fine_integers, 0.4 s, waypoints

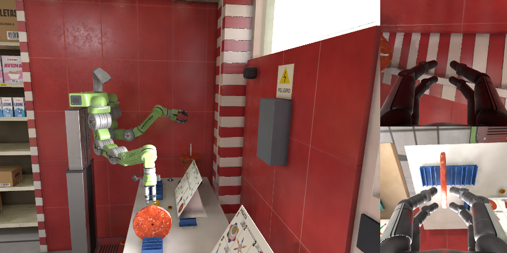R 421 -584 255, 3 0 -100, 0 100 0, 23, tips 18 -19 147, 18 20 147, -18 19 147, -18 -20 147. L 667 169 590, 87 43 -26, 23 11 97, 23, tips 19 19 146, 18 -20 147, -18 -20 147, -18 20 147. Base. Camera 484 -1811 864, 11 98 -17, 99 -11 1
42066,-58390,25529,54,31068,38,2308,1849,-1924,14666,1842,1984,14681,-1842,1935,14691,-1842,-1951,14678,66703,16858,58958,11027,17690,13570,2297,1867,1940,14622,1842,-1957,14682,-1842,-1951,14673,-1842,1956,14652,0,0,0

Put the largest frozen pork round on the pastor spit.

42437,-58364,19851,51,31064,32,2326,1849,-1882,14661,1842,1992,14677,-1842,1944,14687,-1842,-1980,14686,66698,16855,58961,11026,17692,13568,2303,1867,1950,14706,1842,-1988,14637,-1842,-2033,14655,-1842,1963,14648,3,-3,1
